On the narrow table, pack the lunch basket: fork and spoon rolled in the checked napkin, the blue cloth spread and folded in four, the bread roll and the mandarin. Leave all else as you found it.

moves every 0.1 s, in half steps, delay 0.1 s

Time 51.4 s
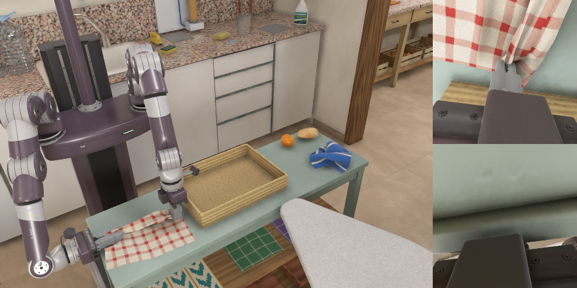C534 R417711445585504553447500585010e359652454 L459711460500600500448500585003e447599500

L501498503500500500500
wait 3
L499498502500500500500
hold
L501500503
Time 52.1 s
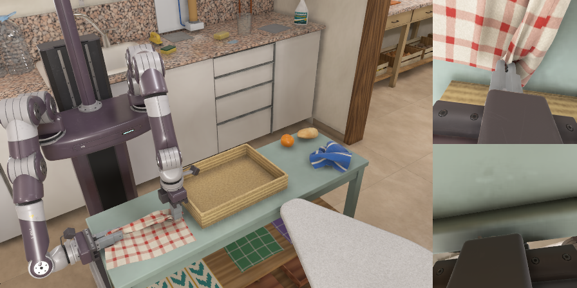C534 R417711445585504553447500585010e359652454 L459710460499600500447499585003e447598501

L501500503
L501500503500500500521
hold
hold
hold
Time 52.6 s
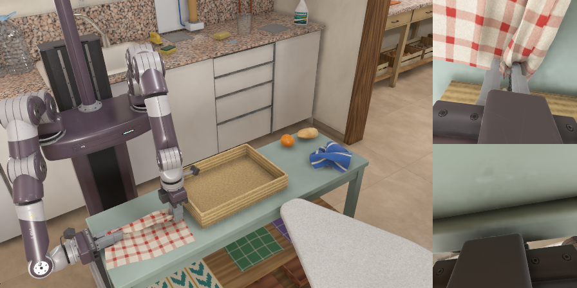C534 R417711445585504553447500585010e359652454 L460711460499600500447499585024e447599501

hold
L499490502499500497500
L502478501
R501498503507500504500 L501462498
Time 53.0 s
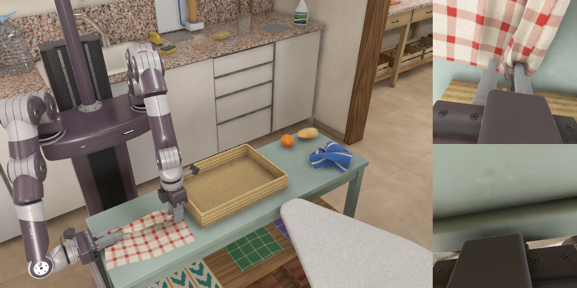C534 R417711445585504553447500585010e359652454 L460709460500600500447500585024e446598501

R502496501520500513500 L500450496500498500500
R503492499539502525500 L497452494
R505490496559504535500 L492468494
R505490496570504543500 L490480493
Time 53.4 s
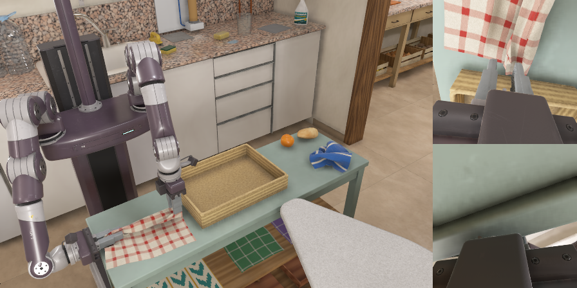C534 R417710445585504553451466580009e359651452 L459699458500600500447500585024e445591504

R505492494576504548500 L490488493
R505494494580504550500 L490490493
R505496494580504550500 L490490493
R505498494578506549500 L488490492
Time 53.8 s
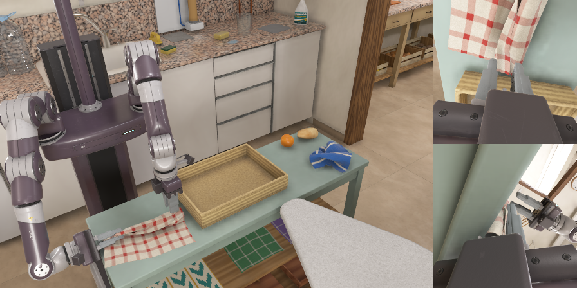C534 R418709443584504554476413543009e361649448 L457697456500600500447500585024e443591503

R505498494580506550500 L488490492
R504498493580504550500 L490490493
R505498494580504550500 L490492493
R506498492579506552500 L488496492
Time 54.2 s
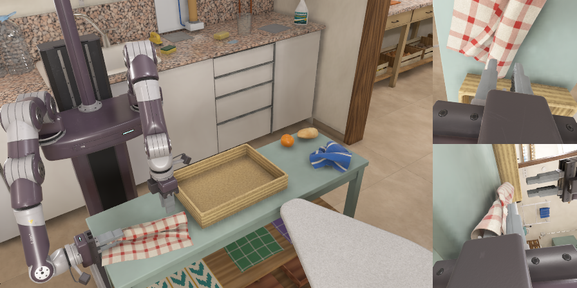C534 R419708441584502554509401491010e362648446 L454695454500600500447500585024e442591503

R505500494578504554500 L490498493
R505500494578502554500 L490498493
R505500494579504552500 L490498493
R505498494579504552500 L490498493
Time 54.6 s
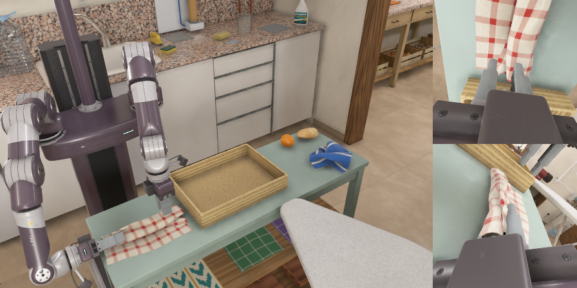C534 R421709439584503554542434437009e363648444 L452695451500600500447500585024e440591502

R505498496580504550500 L489498494
R505498494580504550500 L488498494
R505496494580504550500 L488498492
R505498494580504550500 L491498491
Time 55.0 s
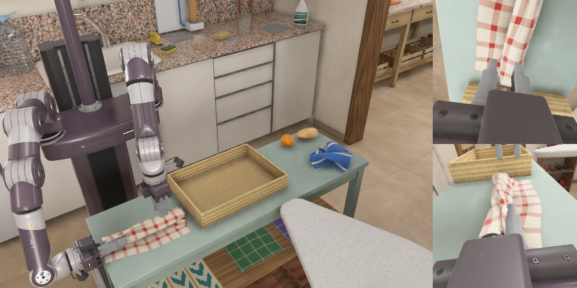C534 R422709437584504554554502416009e364648442 L449695449500600500447500585024e439592501

R505498494580504550500 L490498493
R506498497580506550500 L489498494
R506498497580506550500 L490498493
R505496494579504548500 L490498493
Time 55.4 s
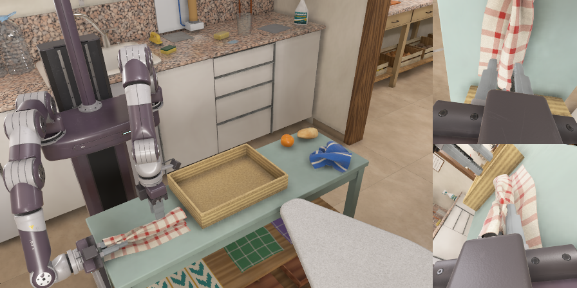C534 R423709436585504553537568436008e364648441 L447695447500600500447500585024e438593500

R505496494579504548500 L490500493
R505500496580504550500 L490500493
R505500494580504550500 L490498493
R505498494579504548500 L489498494
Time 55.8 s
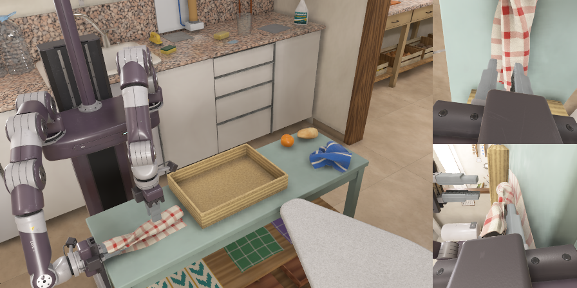C534 R424709434584504553502599489008e365648440 L445695445500600500447500585024e436594499

R505498496575504546500 L489498494
R504498497562504537500 L492498494
R504498497542504524500 L495498497
R503498499524502515500 L497498501
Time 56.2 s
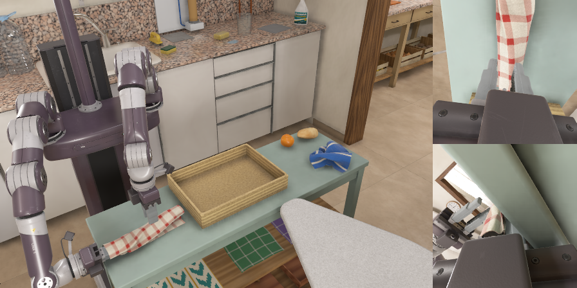C534 R425709432584503554472588539008e366650439 L443695443500600500447500585024e435595498

hold
hold
hold
hold
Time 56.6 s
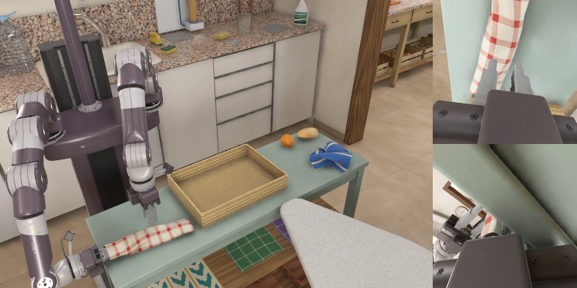C534 R425709432584503553468583545008e366650439 L443695443500600500447500585024e435596498

hold
L501498503500500500540
L500502500500500500540
L499506497498500499540
L500514496498500499513
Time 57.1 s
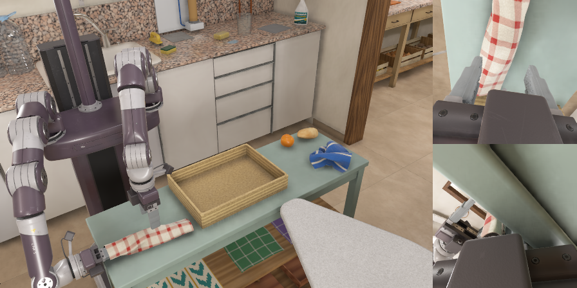C534 R425709432584503553468584545008e366650439 L442696442500600500447500585075e435596497

L498522495500502500500
L498530495
L499540497
L501550498
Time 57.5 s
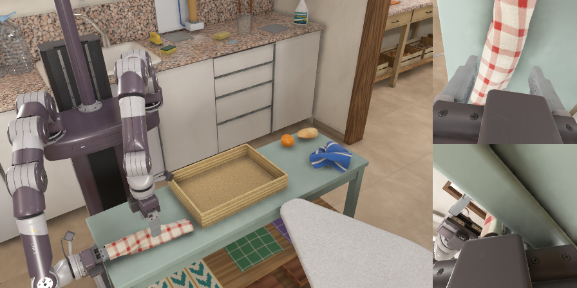C534 R425709432584503553468584545008e366650439 L442702441500600500447500585076e435600495

L500552500
L501540503
L500526504
L501512503
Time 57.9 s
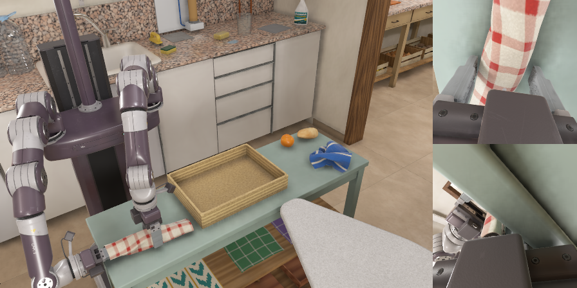C534 R425709432584503553468584545008e366650439 L442712440500600500447500585076e435608492

hold
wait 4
L501496503
hold
hold
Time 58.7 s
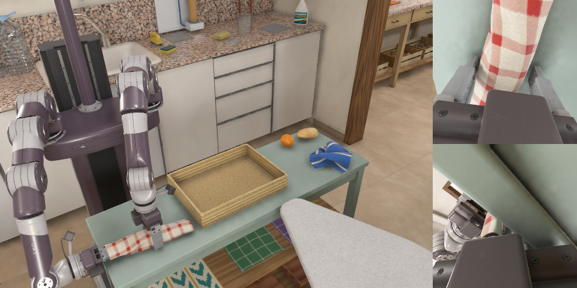C534 R425709432584503553468584545008e366650439 L442713440500600500447500585076e435609492

hold
L501498503500500500460
L501498503500500500460
L501498503500500500460
L500498504500500500490
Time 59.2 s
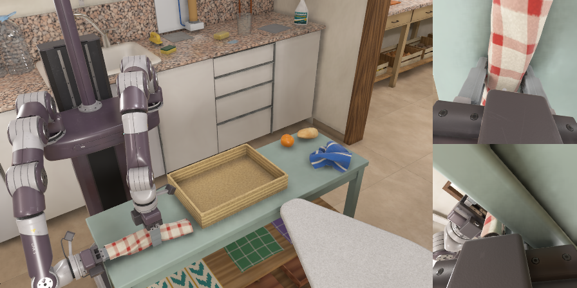C534 R425709432584504554468584545008e366650439 L442713440500600500447500585026e435609492

L500498504500500500490
L501498503498500499490
L501498503500500500492
L501498503500500500491
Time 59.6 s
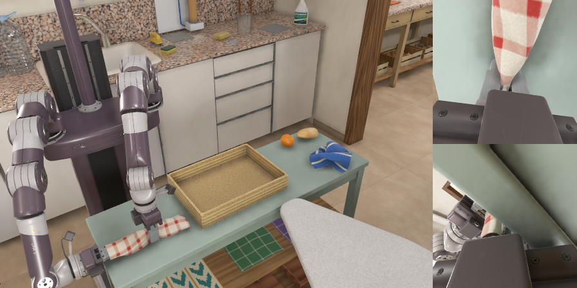C534 R425709432584504554468584545008e366650439 L442713440501600500447501585017e435609492

L501498503500500500492
L499500506500500500494
L501502507500500500494
L502502505502500501494
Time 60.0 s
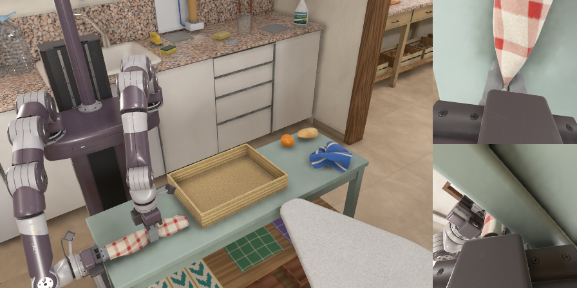C534 R425709432584503554468583545008e366651439 L442712440500600499447501585012e435609492

hold
hold
L501502507501500498500
hold
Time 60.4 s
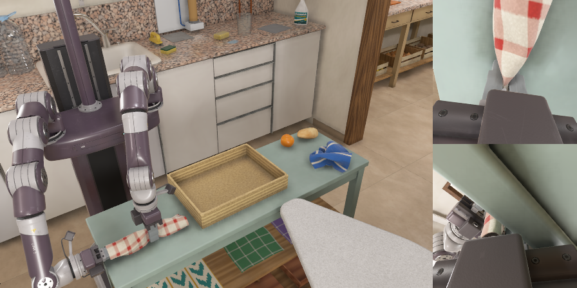C534 R425709432584503554468583545008e366651439 L442712440500600499447501585011e435609492

hold
L502502505
hold
hold
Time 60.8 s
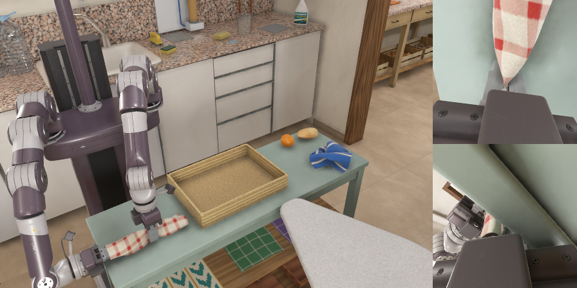C534 R425709432584503554468583545008e366651439 L442712440501600499447501585011e435609492

R499498502500500500510
R499498502500500500506
hold
R497502505500500500497 L500502504500500500495
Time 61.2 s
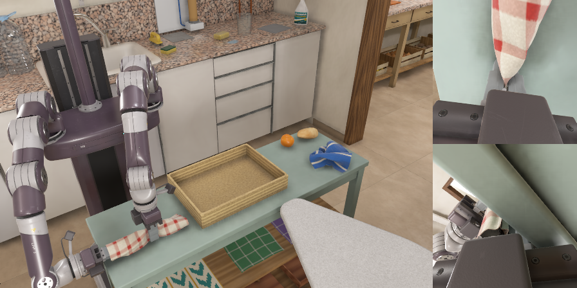C534 R425709432584503554468584545014e366650439 L442712440501600500447501585009e435609492

R498502504 L500502504500500500495
L500502504502502501495
R500498504 L500498504
R500490504501502503500 L501490503
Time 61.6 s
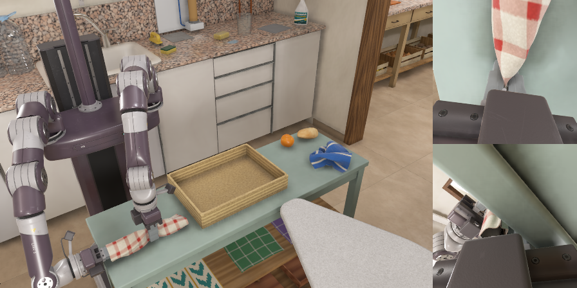C534 R425709432584503554468584545013e366650439 L442712440500600500447500585009e435609492

R498474504 L501476503
R496458503 L501458503
R491450500 L500448504
R481446493500500500500 L501446503502500501500
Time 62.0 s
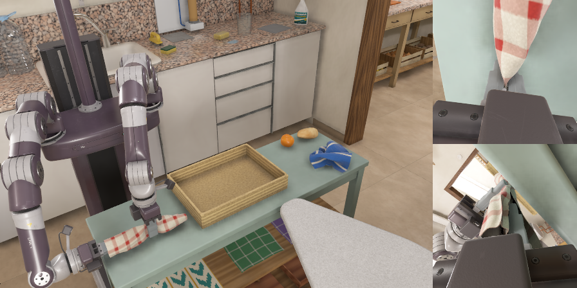C534 R425702432585504552468583545013e366644438 L442706440500600500448500585009e435605493

R470446484 L504446505
R460448477 L513450509
R457452475492500498500 L525454517
R462460478475502496503 L541460526
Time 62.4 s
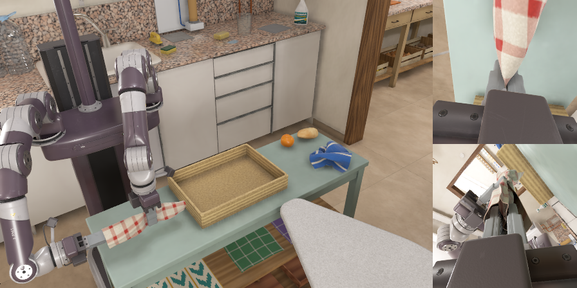C534 R418691427585504552468584545012e361633437 L444695441500600501448500585008e435598496

R472470484454506492500 L554470535
R486478488432510487500 L566480538
R494484490413514486500 L573488542
R497486492404514489500 L576494544
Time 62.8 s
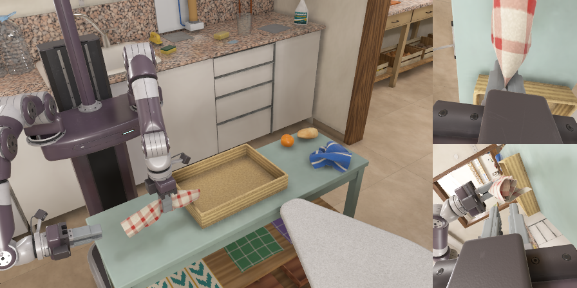C534 R412685423591520538479598500015e355616439 L459690449500600501448499585008e444591503

R499486493403512497500 L583494548
R499486493402514510500 L591494551
R499486493404516520500 L596496554
R499486493408518529500 L601498557
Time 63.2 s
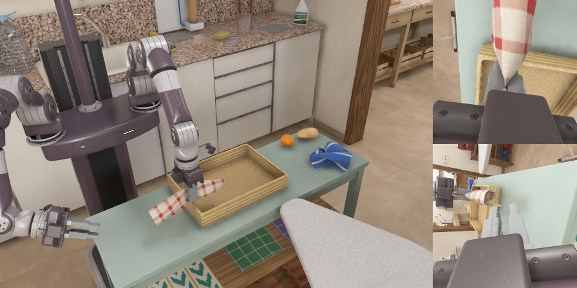C534 R412683420591541503471572437015e355597449 L479689460500600501448499585008e454589509

R498484490413518538500 L603502558
R498482490422516545500 L604508556
R497482487440520550500 L595512551
R497480485462530548500 L577514542
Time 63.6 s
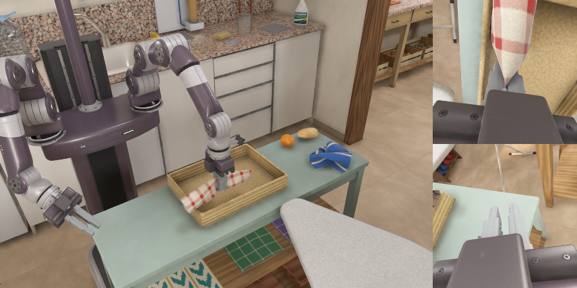C534 R412680418576556466448519417015e359585462 L499690471499600501448499585008e464590513

R494480490491542540500 L553512532
R489480499521552533500 L529504517
R492482512535546525500 L512500508500500500500
R497488519531528518500
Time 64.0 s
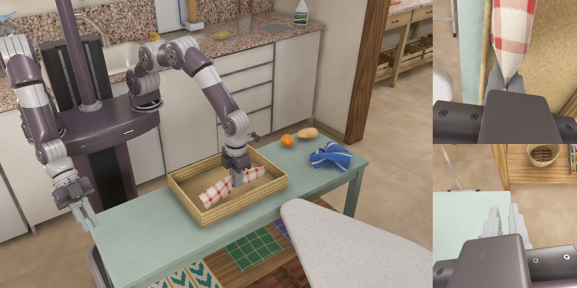C534 R410676417538578450420500440015e367574481 L510693477500600501448499585008e471594517

R499492515524512515500
R498494512520506513500
R496498516520504513500
R496498521520504513500
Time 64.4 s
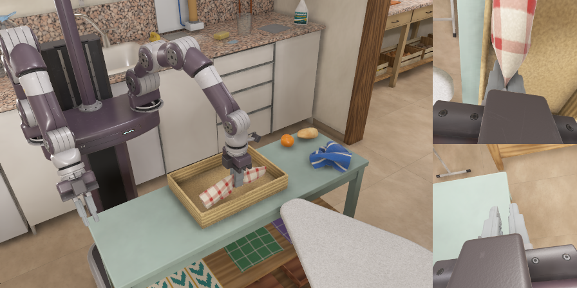C534 R410676420527588460416501446015e369571481 L510693477500600501448499585008e471594517

R505498530522504514500
R517500540524502515500
R530502547522500514500
R539504547519500512500
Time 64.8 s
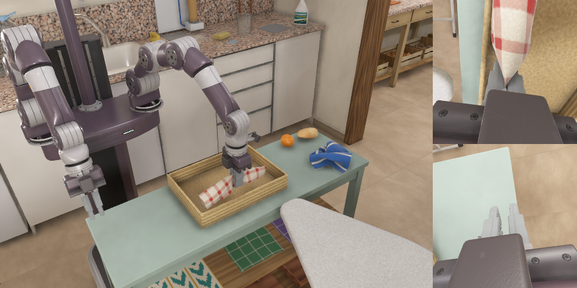C534 R414676429515596477415501447015e373571481 L510693477500600501448499585008e471594517

R541506546515500510500
R541506546513500509500
R541504546514500507500
R541504546514500507500
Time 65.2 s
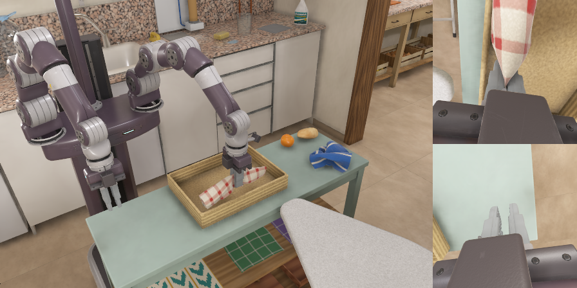C534 R422677438508599487415500448015e379573481 L510693477500600501448499585008e471594517

R540504545514500507500
R537504542514500507500
R529502535512500506500
R521502524507500504500
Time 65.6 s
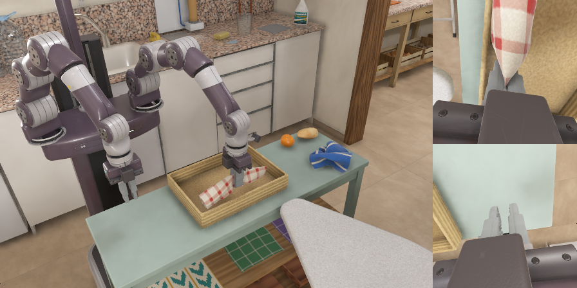C534 R431679447501600497415500448015e387576482 L510693477500600501448499585008e471594517

R509502514504500502500
R502498505
hold
hold
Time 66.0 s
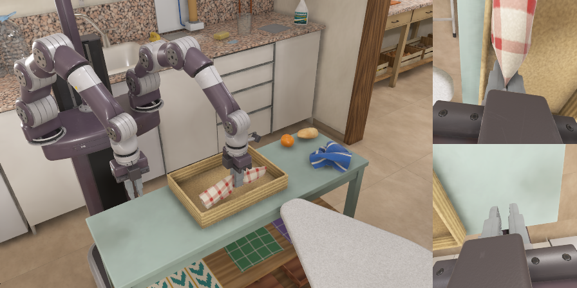C534 R434679450500600500415499448015e389578483 L510693477500600501448499585008e471594517

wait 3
R496500500 L496496500
hold
L496498500
hold
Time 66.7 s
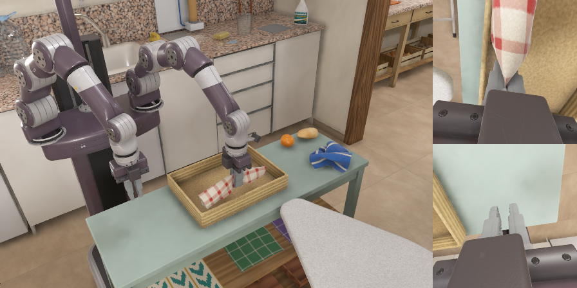C534 R433679449500600500415500448015e389578482 L509693477500600501448499585008e471594517

R497498501
hold
L499498502
L503506504
L505518507
L509532514498498499500
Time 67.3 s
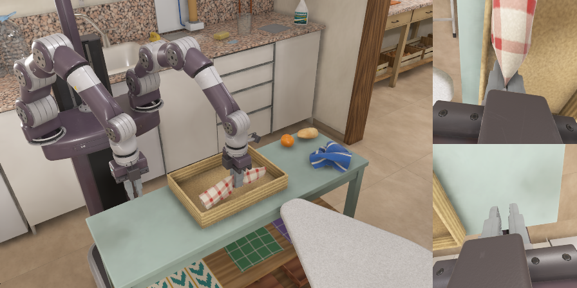C534 R433679449500600500415500448015e389578482 L510694477500600501448499585008e472595516

L511542517
L506544519
L499542520499500497500
L493536519
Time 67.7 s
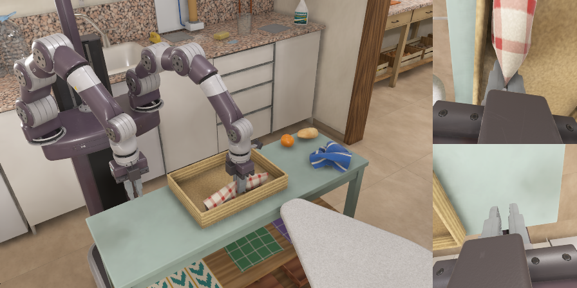C534 R433679449500600500415500448015e389578482 L512703480499600500447500585008e475599516

L490530515
L493520510
L495510506
L495502504
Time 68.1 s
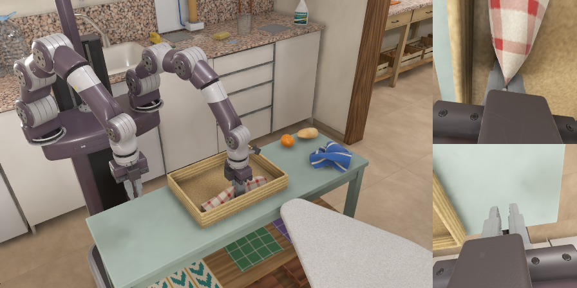C534 R433679450500600500415500448015e389578482 L511710483501600500447500585008e476602516

hold
L497498501
hold
hold
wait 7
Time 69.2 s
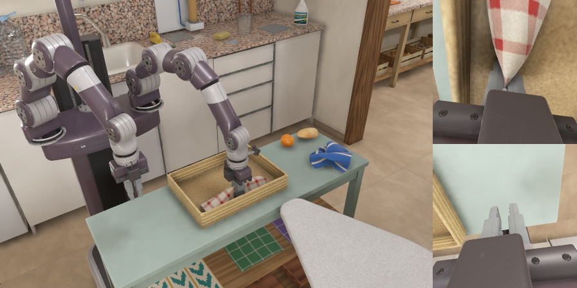C534 R433679449500600500415500448015e389578482 L511711483501600500447500585008e476602516

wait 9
L497498501500500500524
hold
hold
hold
hold
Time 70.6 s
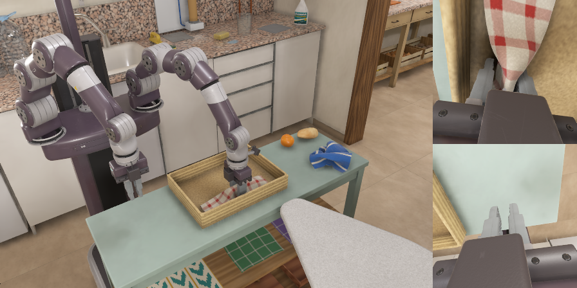C534 R433679449500600500415500448015e389578482 L511711483501600500447500585032e476602516

L497482501
L497462501
L492436498500494500500
L484416496502484501500
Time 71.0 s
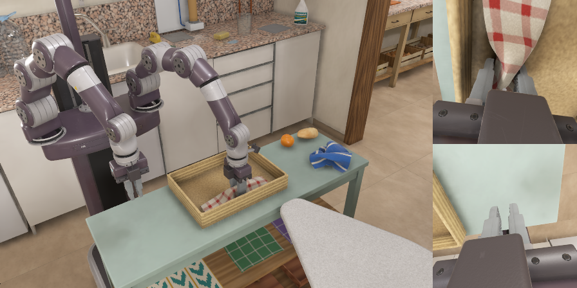C534 R433679449500600500415500448015e389578482 L511705483501600500446501584032e474597518

L466412491502466501500
L447420484502448501500
L431436476502436501500
L421454470500428500500
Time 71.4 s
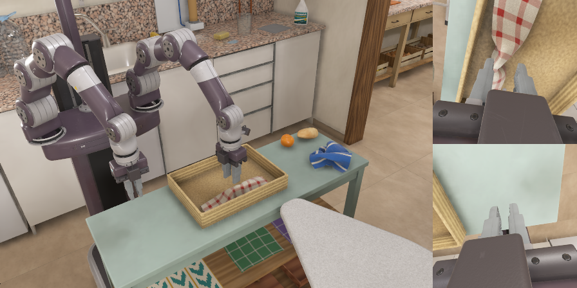C534 R433679450500600500415500448015e389578482 L504689481500600500428500569032e467587520

L415468465500424500500
L409480462502422501500
L412486461500424500500
L417488464500430500500
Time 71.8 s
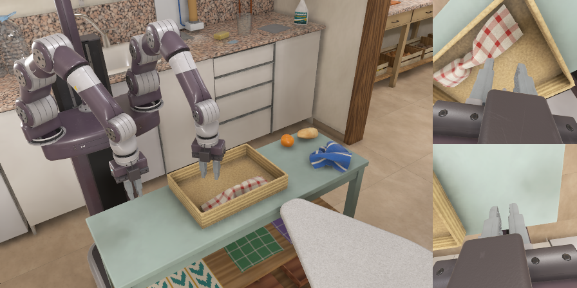C534 R433679449500600500415500448015e389578482 L486682474500600501402500519032e456580518

L433490472499446502500
L454492481499462502500
L476496490499480502500
L490498497
